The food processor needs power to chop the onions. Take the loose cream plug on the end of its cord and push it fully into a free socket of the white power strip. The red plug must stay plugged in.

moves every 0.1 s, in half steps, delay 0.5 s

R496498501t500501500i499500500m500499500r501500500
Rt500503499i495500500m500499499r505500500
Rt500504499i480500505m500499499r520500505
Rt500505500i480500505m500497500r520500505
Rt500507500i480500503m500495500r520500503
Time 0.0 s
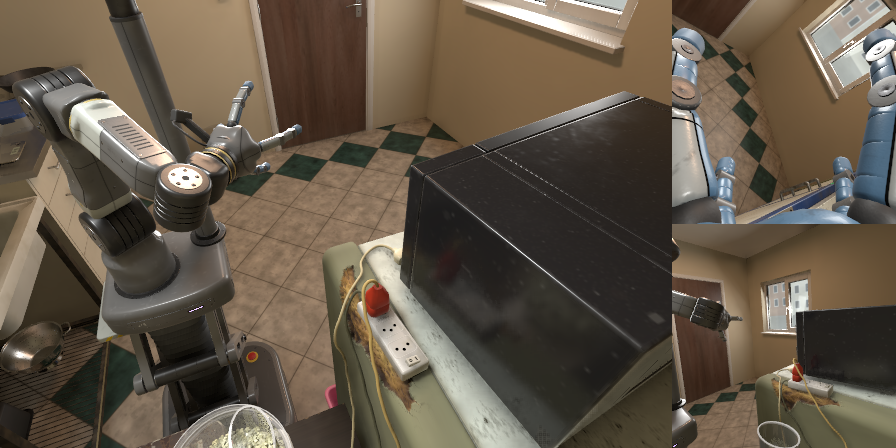C542 R463574400525509596597493476126t500427623i572500623m500572623r428500623e395553385

Rt500507501i480500501m500494500r515500501
Rt500506500i480500499m500495500r511500499
Ri480500498m500497500r509500499
Ri481500497r507500498
Ri481500495r507500498
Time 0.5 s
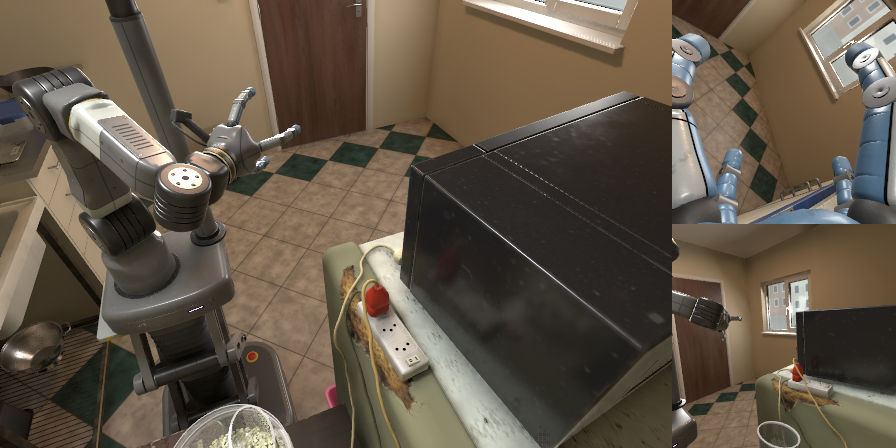C542 R462574400525509596597493476125t500432623i558500627m500570623r442500627e395553385

Ri482500494r506500498
Ri482500492r506500497
Ri483500491
Ri484500490
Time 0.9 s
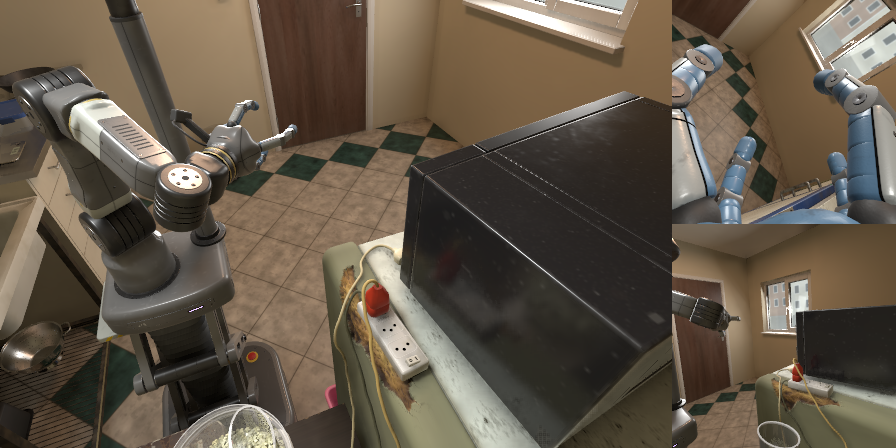C542 R462574400525509596597493476110t500440623i534500627m500564623r458500627e395553385

Ri485500489
Ri486500488
R494496499i487500487
Ri489500486
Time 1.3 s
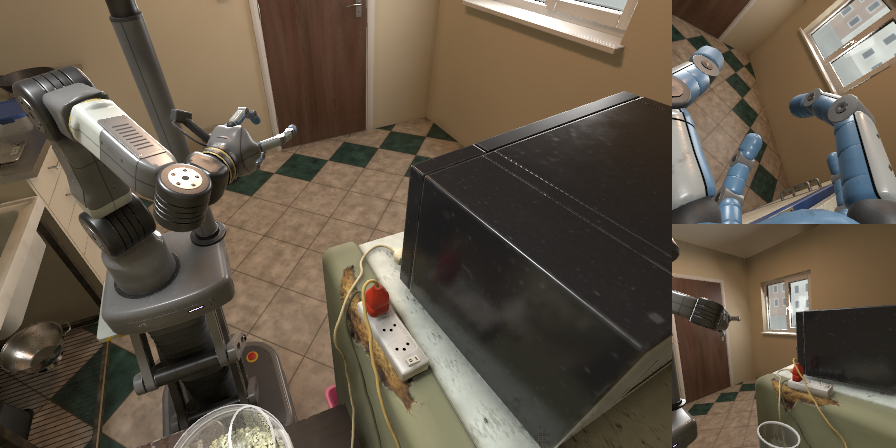C542 R462574400525509596597493476110t500440623i512500621m500563623r466500625e395553385

R496496501i492500488
Ri496500490
Ri498500492
Ri499500493
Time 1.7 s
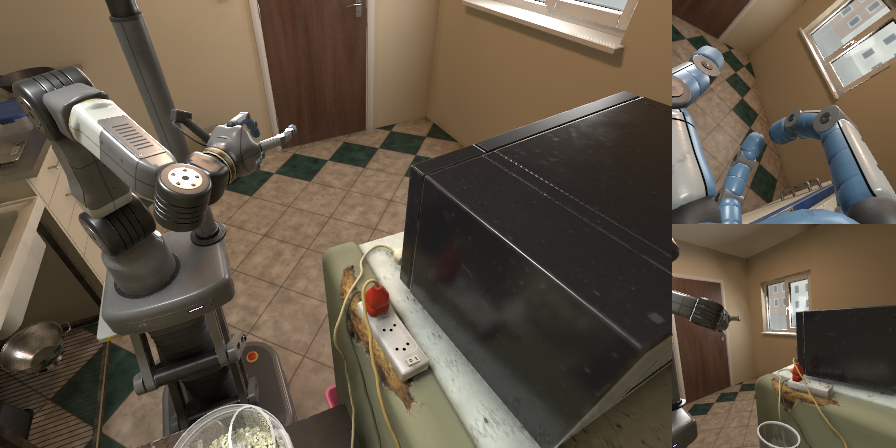C542 R462574400525509596597493476110t500440623i493500608m500563623r469500623e395553385

R498500501498502501500i500500493
R501500502497504505500i500500494
R508502501495506509500i501500494
R516506500490510513500i501500494
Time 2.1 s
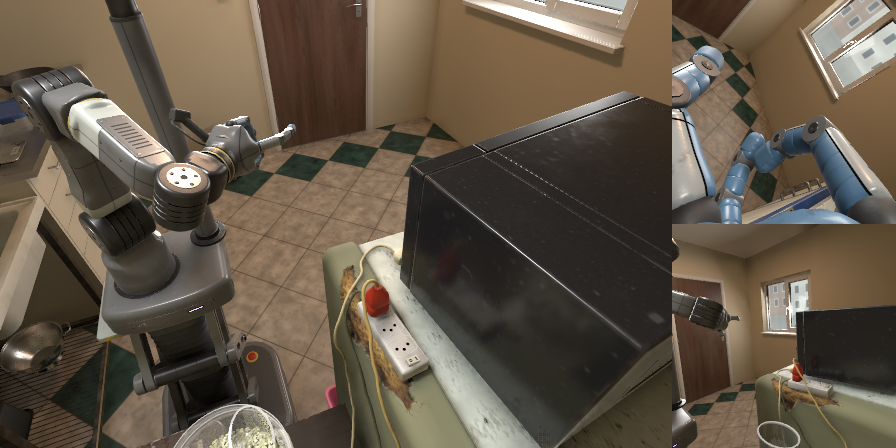C542 R462574400525509596597493476110t500440623i482500593m500563623r469500623e395553386

R521510501487516518500i501500496
R527512502486520524500
R534514504482524529500
R541518503481530533500
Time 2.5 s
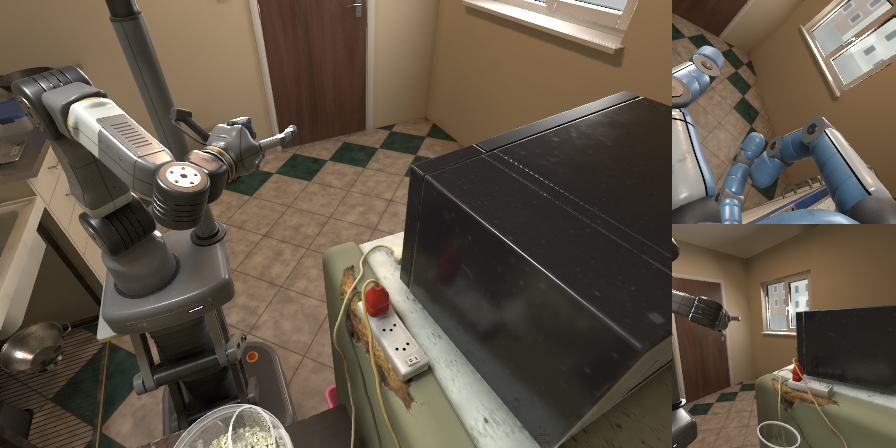C542 R463574400526511596597495475110t500440623i482500585m500563623r469500623e395553386

R545522502480538536500
R550524501479542537500
R552524502477546536500
R552524502479550535500
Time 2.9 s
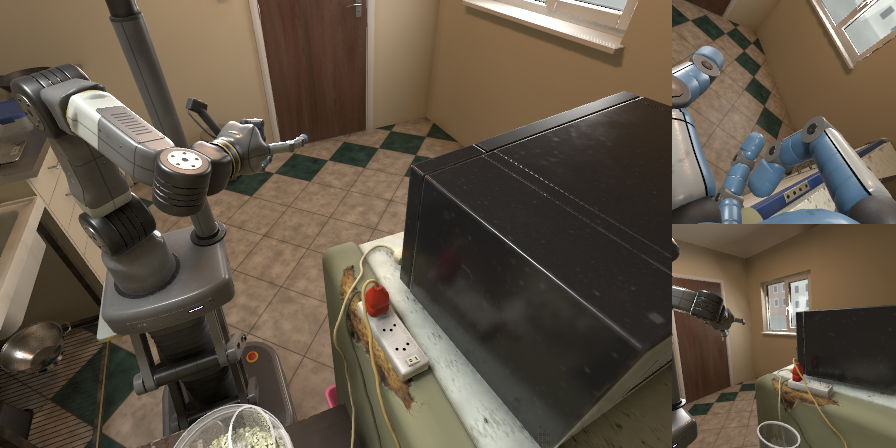C542 R468577400533523592593506465110t500440623i483500579m500563623r469500623e394552387

R551526500481552531500
R551526500481552528500
R553526499482554525500
R553528499483556521500
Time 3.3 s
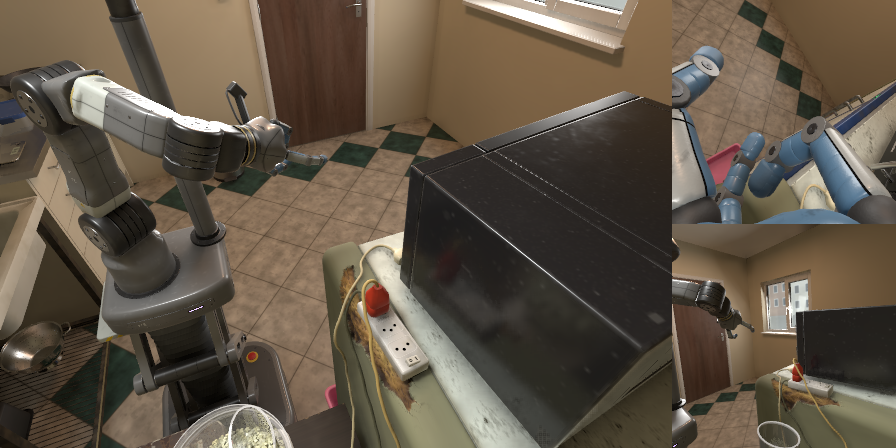C542 R479582401545546576577523441110t500440623i483500579m500563623r469500623e393552389

R553528499484558518500
R552530497484558515500
R553530496483560511500
R552532494483560508500
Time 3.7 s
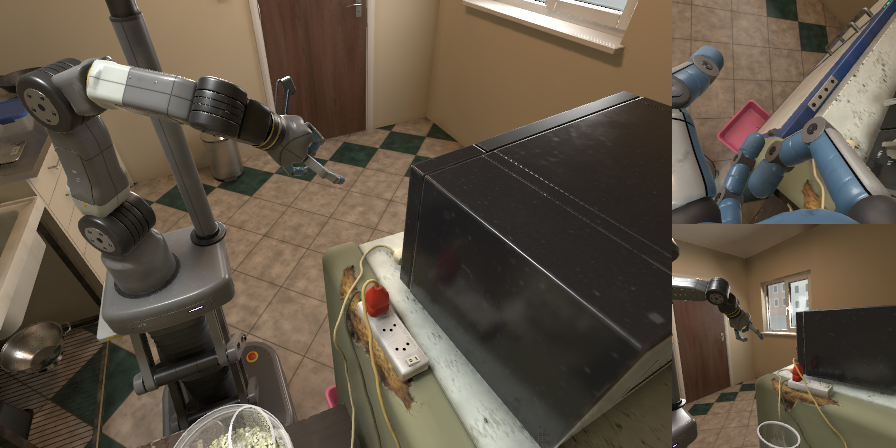C542 R491589400554568549543528414110t500440623i483500579m500563623r469500623e394552391

R551534493483560504500
R548536490483560501500
R546534487483560498500
R542534485483558495500
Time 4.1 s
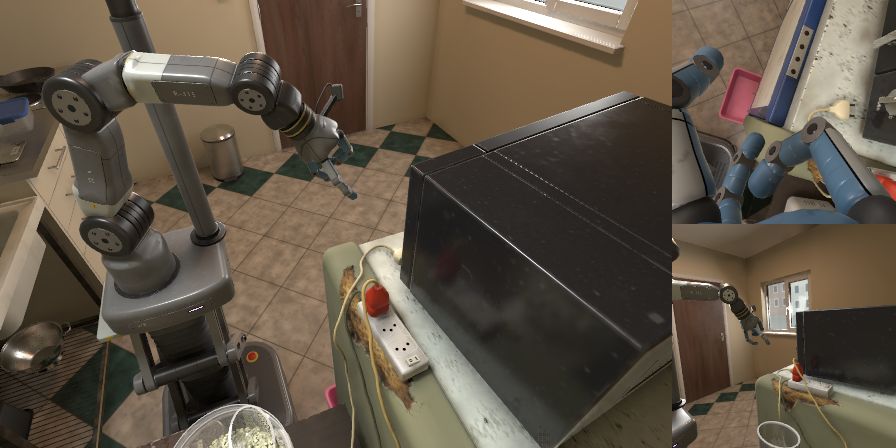C542 R503596399557581517500520402110t500440623i483500579m500563623r469500623e402554394

R536534484483552491500
R530532484483546491500
R525526483485540491500
R522524483485534491500
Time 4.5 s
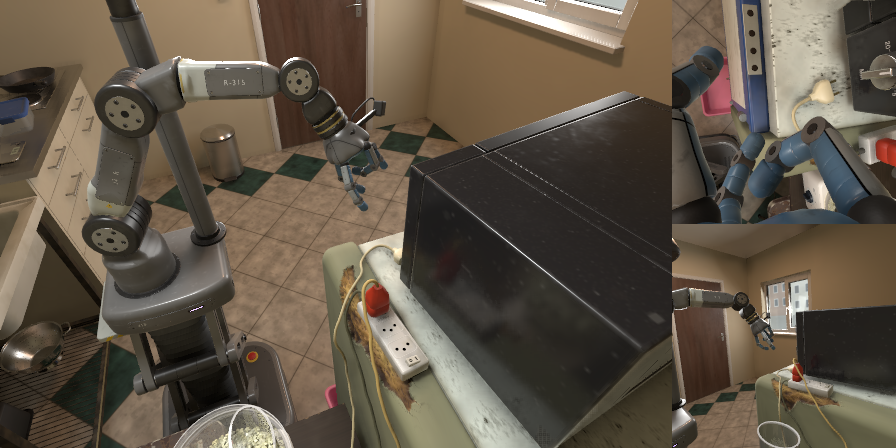C542 R515604396552583482457507410110t500440623i483500579m500563623r469500623e416560399

R516522482485528491500
R512518486488524492500
R507512487491518492500
R504510489493514495500
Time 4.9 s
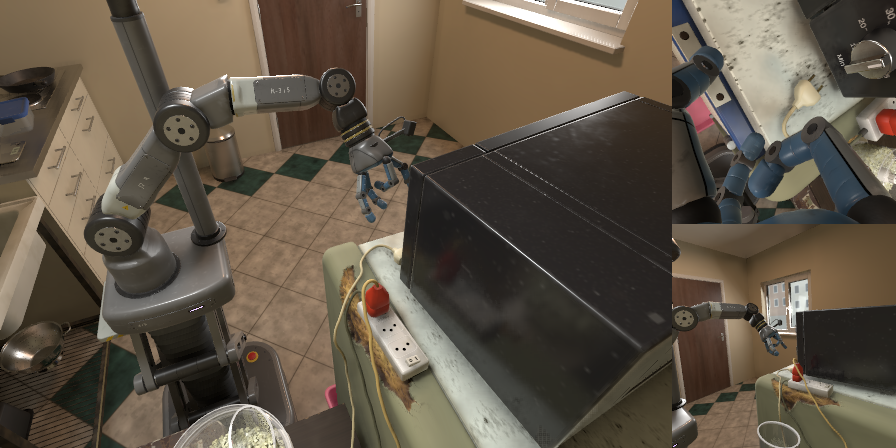C542 R523611392543577453426500433110t500440623i483500579m500563623r469500623e431572405

R499506493495510497500
R499504496498506497500
R498500497
hold
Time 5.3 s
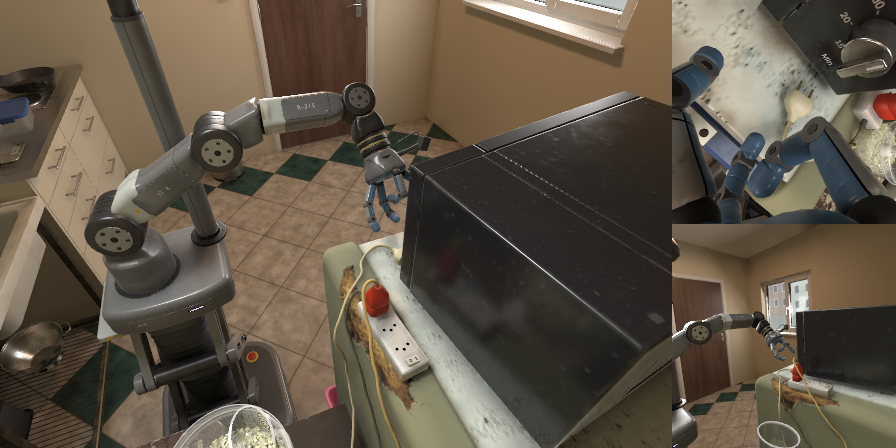C542 R527616388534569437413499451110t500440623i483500579m500563623r469500623e441585409

hold
hold
Rt500525500r508500502
Rt500525503r513500499
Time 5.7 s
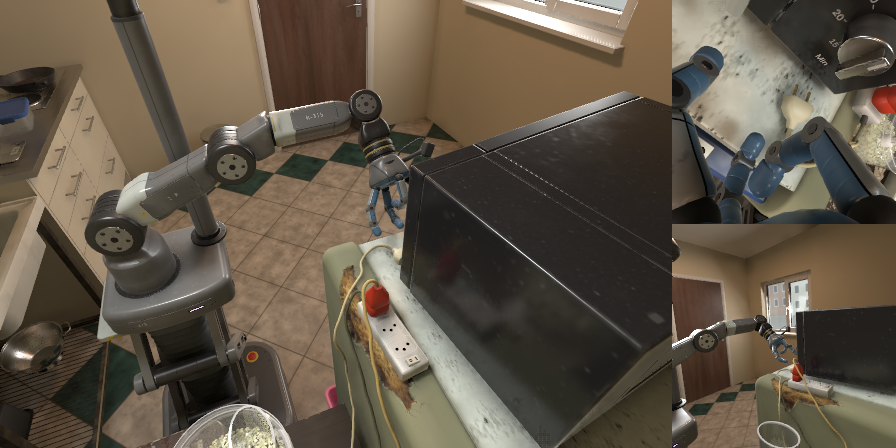C542 R528618386531566432409500458110t500440623i483500579m500563623r469500623e444593410

Rt500522502r518500494
Rt500525496r517500493
Rt500527493r517500491
Rt500525492r515500490
Rt500521491r515500489
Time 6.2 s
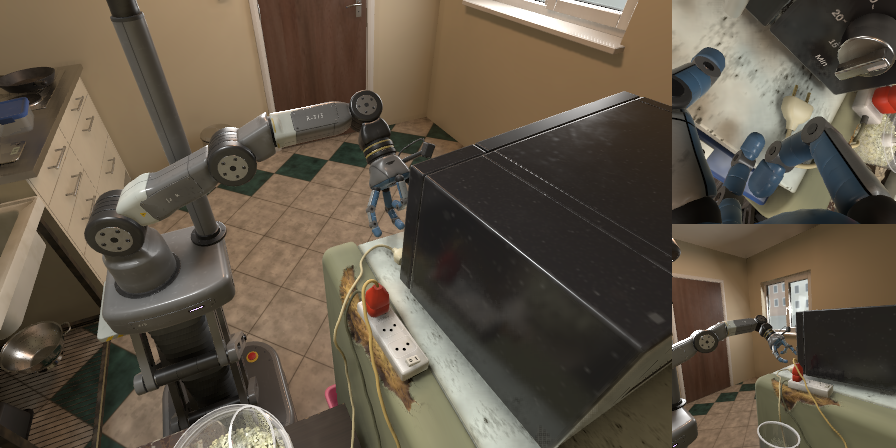C542 R528618386531566432409500459103t500446624i483500579m500563623r470500624e445593410

Rt500520490r513500488
Rt500520489r513500488
Rt500520487r512500488
Rr510500486
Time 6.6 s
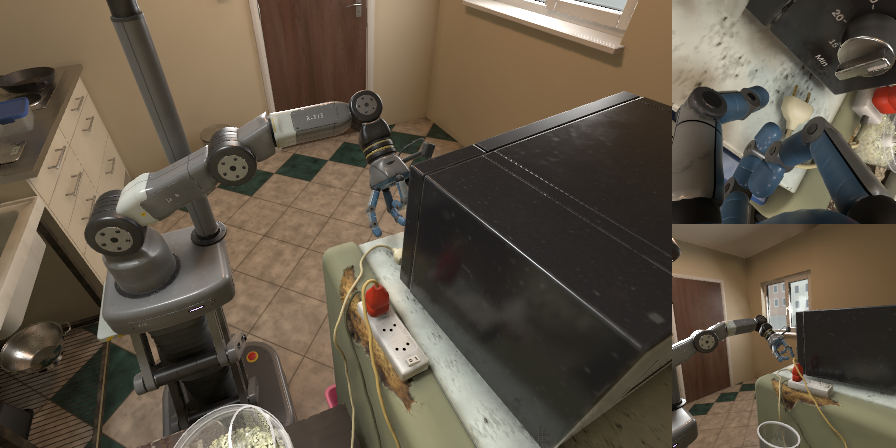C542 R528618386531566432409500459069t500481622i483500579m500563623r490500617e445593410

Rr509500486
R496500498r509500486
R499512496498498501500r508500486
R503524490500496503500
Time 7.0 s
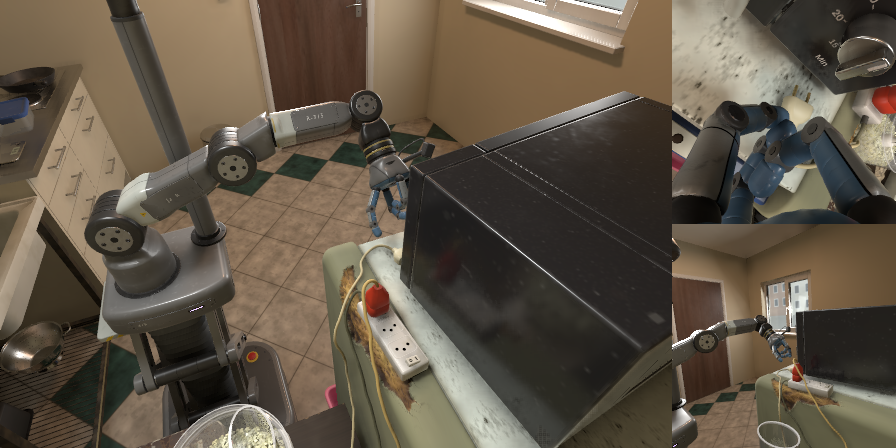C542 R528618386531566432409500459050t500500617i483500579m500563623r505500604e445593410

R506534482500492503500
R511538476500490503500r507500486
R511532476500492503500
R509524480500494503500i500500503
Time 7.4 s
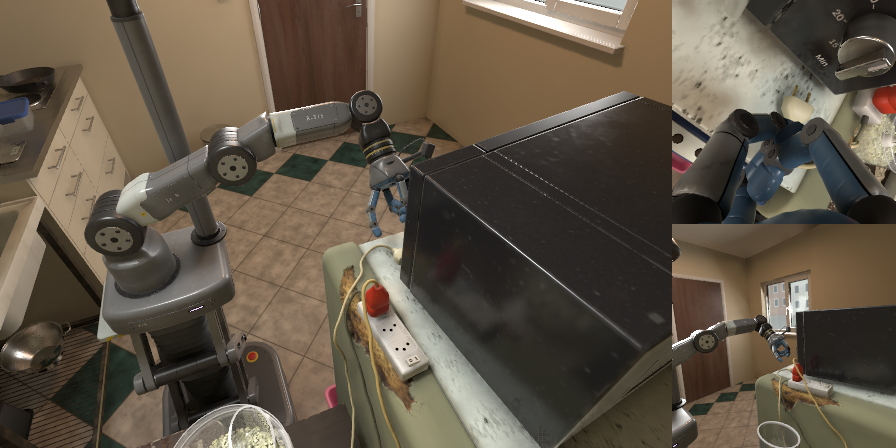C542 R528618386531566432409500459044t500506613i483500577m500563623r510500597e445593410

R504516486501494502500
R500508490
R498502494
R497498500500500500500
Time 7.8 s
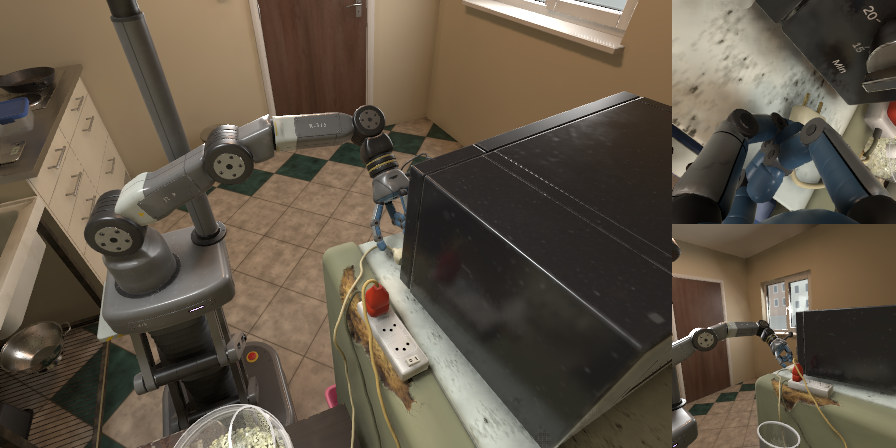C542 R530625382533566433411498454043t500506613i483500576m500563623r511500596e444591407

hold
hold
Rm500491500
R496498498m500480502
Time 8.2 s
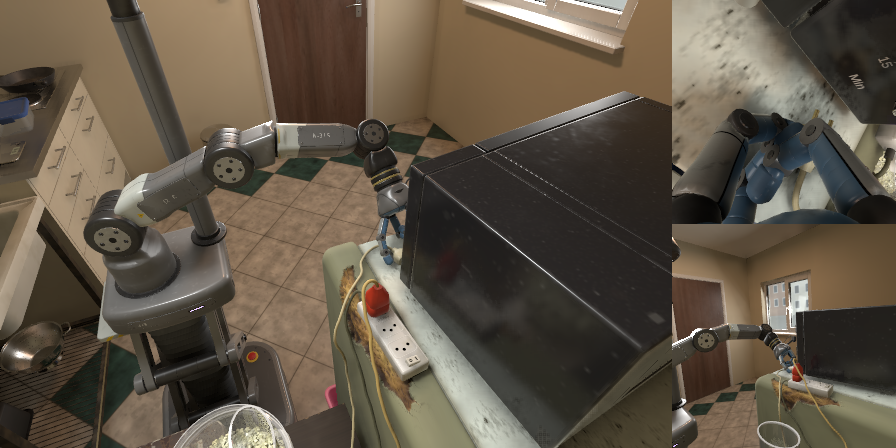C542 R532630379535567434413497451043t500506613i482500576m500563623r510500596e445591405

Rm500481501
Rm500481500
Rm500481498
Rm500481498
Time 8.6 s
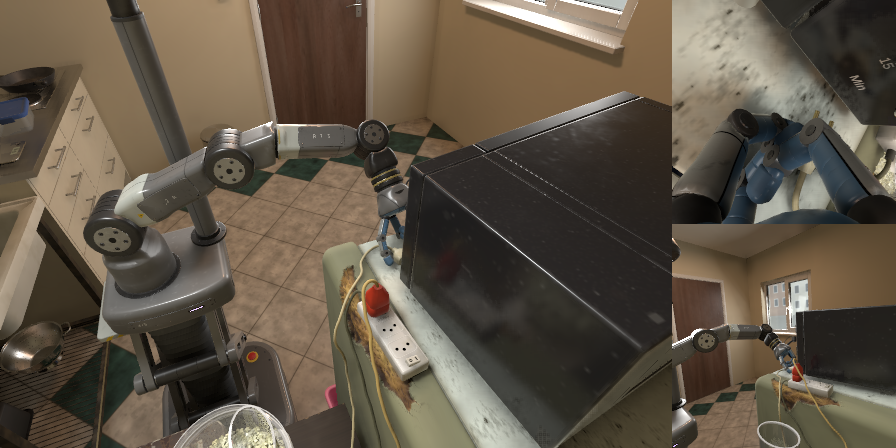C542 R533630379535567434413497451043t500506613i482500576m500563623r510500596e445592405

Rm500481498
hold
hold
R494496502498496504500
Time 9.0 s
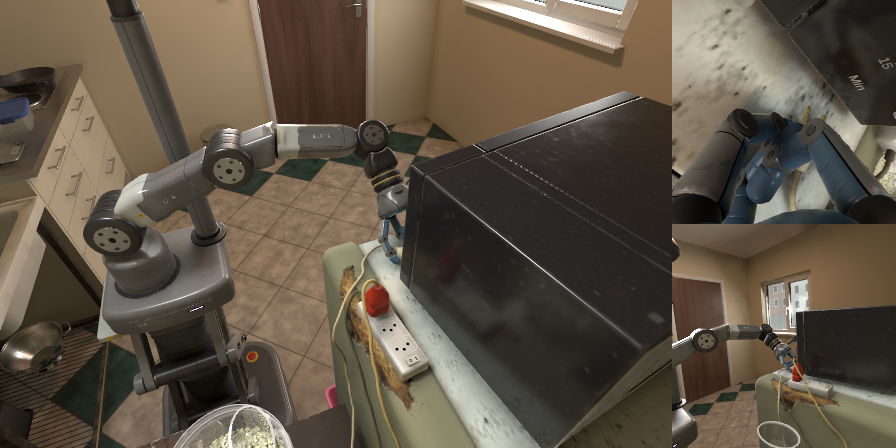C542 R532630379535567434413497451029t500506613i482500576m500548624r510500596e445592405

R488492502496490508500
R480482501491482515500t500512488
R473474498487474523500t500512487
R464468493484464531500
R457464488479456537500t500512488
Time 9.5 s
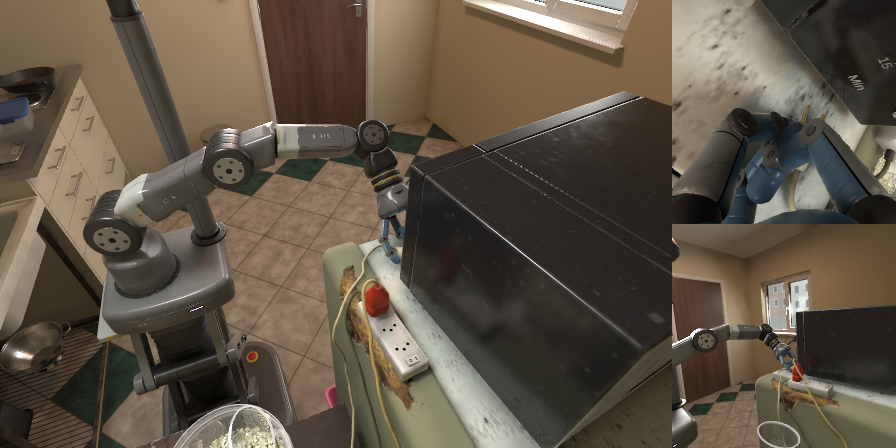C542 R532630379535567434413496451028t500505613i482500576m500547624r510500596e445592405

R448456480474448544500r507500486
R443452474472444548500
R443452466470442549500
R445454460469442551500
